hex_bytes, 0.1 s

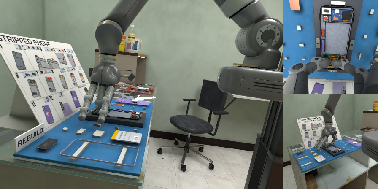R -119 209 633, -1 100 1, -12 0 -99, 2, tips 0 -14 155, 30 125 157, 0 11 158, -30 125 157. Base. Camera 240, 2 21 98, 100 -10 0

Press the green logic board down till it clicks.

7FE7FD81E800800800F8F8008147F58007D88218008008008007E1819800800800
